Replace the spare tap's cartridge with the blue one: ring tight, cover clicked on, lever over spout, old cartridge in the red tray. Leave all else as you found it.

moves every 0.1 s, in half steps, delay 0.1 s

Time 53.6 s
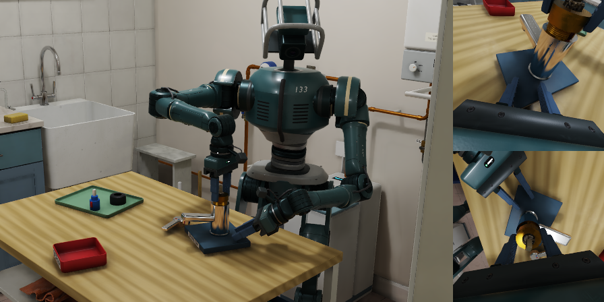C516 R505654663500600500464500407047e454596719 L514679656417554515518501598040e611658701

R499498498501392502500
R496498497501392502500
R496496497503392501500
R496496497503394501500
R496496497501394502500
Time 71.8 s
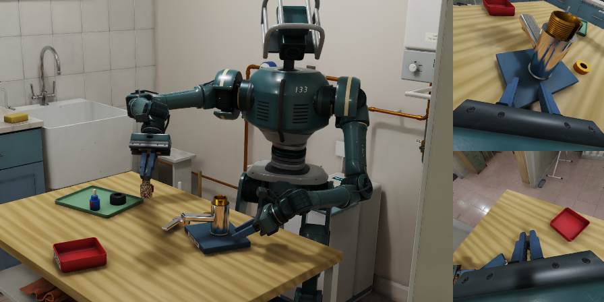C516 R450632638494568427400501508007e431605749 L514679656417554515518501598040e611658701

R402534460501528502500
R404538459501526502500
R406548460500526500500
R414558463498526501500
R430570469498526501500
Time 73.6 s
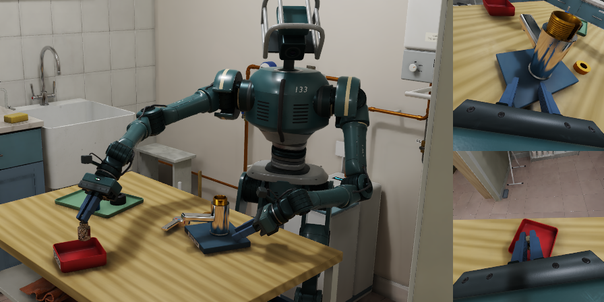C516 R411659624463568436413500550007e443614732 L514679656417554515518501598040e611658701

hold
hold
R498510501
R500520504
R499538503
R497552499
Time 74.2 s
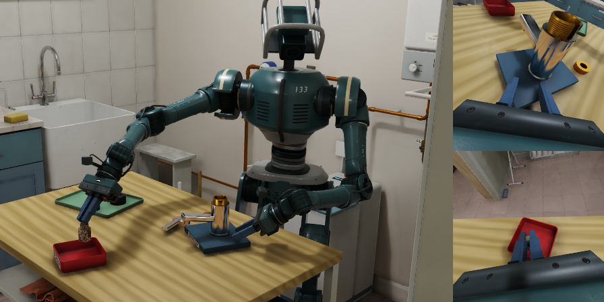C516 R411661625464568436413500550007e443616733 L514679656417554515518501598040e611658701

R498550496
R498538496
R498528496
R499524498
R501516497
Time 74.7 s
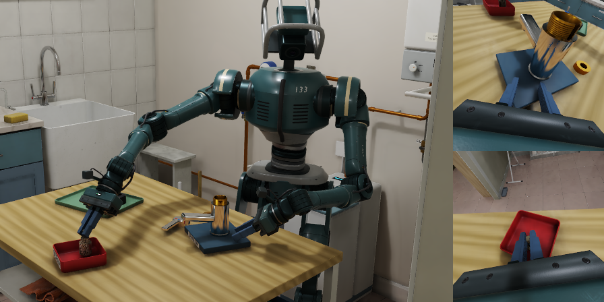C516 R411671625463568437413500550007e445620732 L514679656417554515518501598040e611658701

hold
hold
hold
R498508496
R498510496
hold
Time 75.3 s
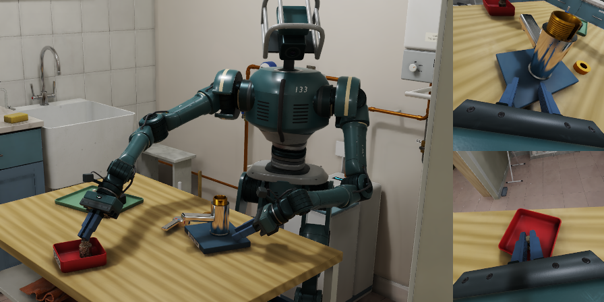C516 R411672625463568436413500550007e445620732 L514679656417554515518501598040e611658701

hold
R499508498502500499539
R499506498
R498504496
hold
hold
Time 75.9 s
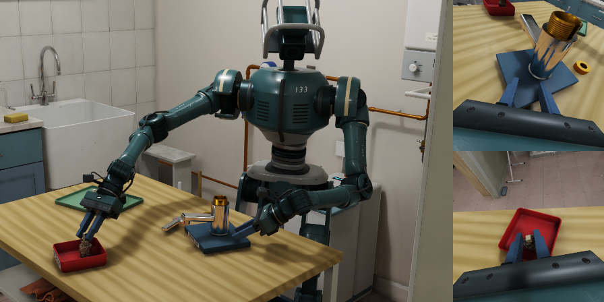C516 R411672625464568437413500550032e445620731 L514679656417554515518501598040e611658701

R499500498
R499486498
R497470499500502500500
R497454508502508495500e482470508
R495444522506516489500
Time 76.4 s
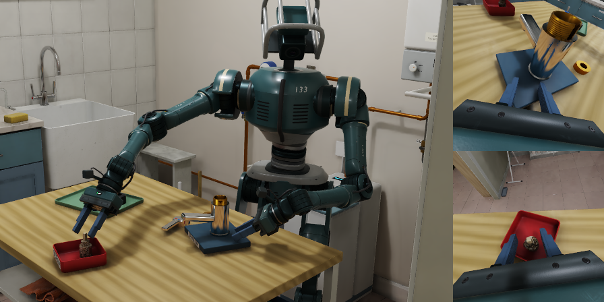C516 R411667625463568437414500551046e443616733 L514679656417554515518501598040e611658701

R490448544508524485500
R488460565509530482500
R485472577509532482500
R484480583508532483500
R482486584508532485500
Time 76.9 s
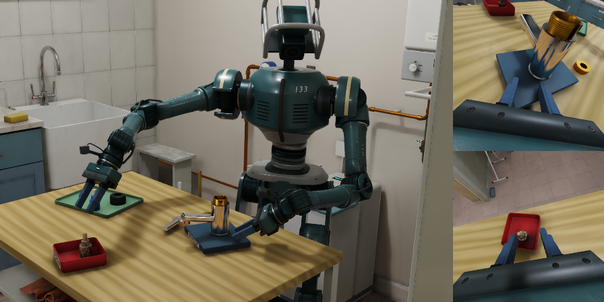C516 R409654641460578452430508571046e434610744 L514679656417554515518501598040e611658701

R483490585509534487500
R485494586508534489500
R483496587508534489500
R482500588508536489500
R482502588507536492500
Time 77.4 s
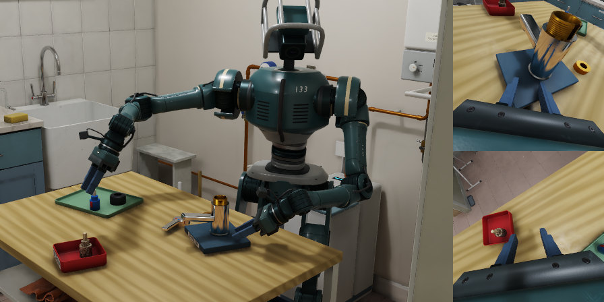C516 R404651666456585470456509590046e428607758 L514679656417554515518501598040e611658701

R484504589508536494500
R484506589508536494500
R483508587507536497500
R483508587506536499500
R483512587506536499500
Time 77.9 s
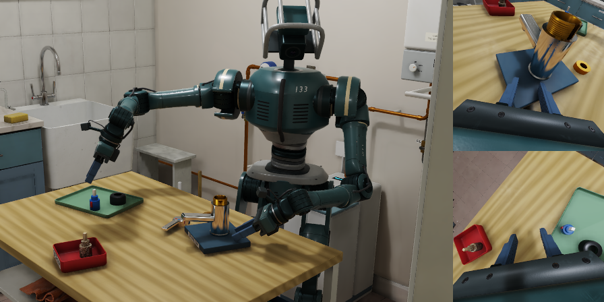C516 R401651688454588489486505599046e425605769 L514679656417554515518501598040e611658701

R483516585507536501500
R484522580506534504500
R488530569506530504500
R492536544504520503500
R496534515503510501500
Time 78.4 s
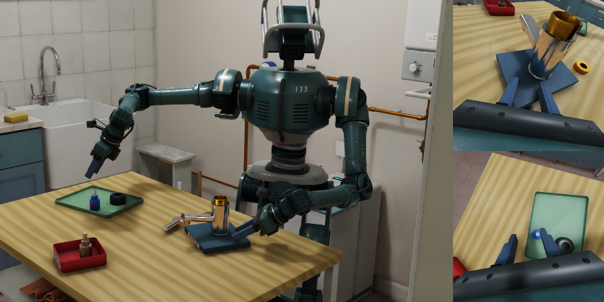C516 R397656713451587509520500598046e425604783 L514679656417554515518501598040e611658701

R498522501502504499500
R498510496
hold
hold
hold
R498508496500506500484
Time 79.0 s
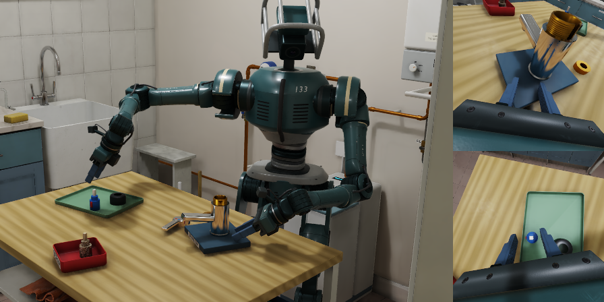C516 R396660714452587511522500597046e425604782 L514679656417554515518501598040e611658701

R499514498500512500500
R500522500500518500500
R500528500502520499500
R497538499503516501500
R496544497501510502500e501508488
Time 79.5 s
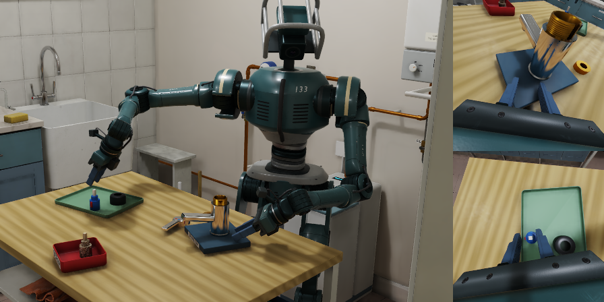C516 R397664714453587517534500594030e425606779 L514679656417554515518501598040e611658701

R498538496e500502491
R501526497
R501516497
hold
hold
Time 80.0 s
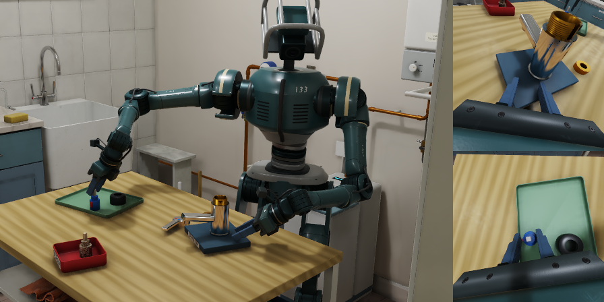C516 R397672714453586519538500592030e425607777 L514679656417554515518501598040e611658701

R498502496
hold
hold
hold
R498502496500502500470
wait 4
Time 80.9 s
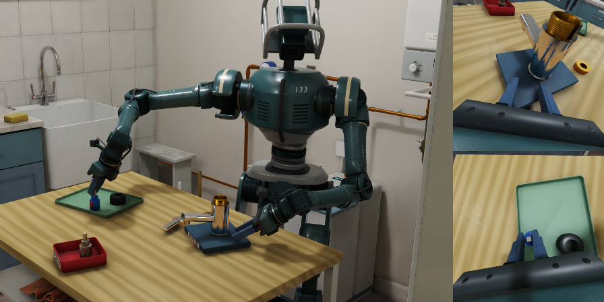C516 R396672714454586519539500592009e425607777 L514679656417554515518501598040e611658701

hold
hold
hold
R499490498
R500474496
R500454496502496499500
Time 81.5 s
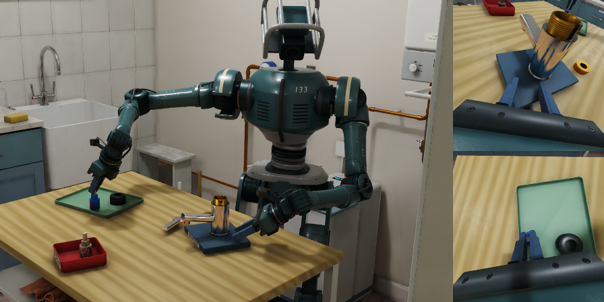C516 R397669714454586519539500592007e425607777 L514679656417554515518501598040e611658701

R502442495502492499500
R507436492500482500500
R513438485500470500500
R524442480502464499500
R535448475502464499500
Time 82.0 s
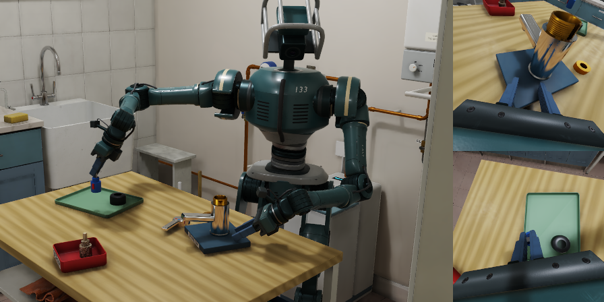C516 R400652712451586509519500598007e425603782 L514679656417554515518501598040e611658701

R542454472500464500500
R546460470500464500500
R551464467502464499500
R554468464502462499500
R556474463499462498500
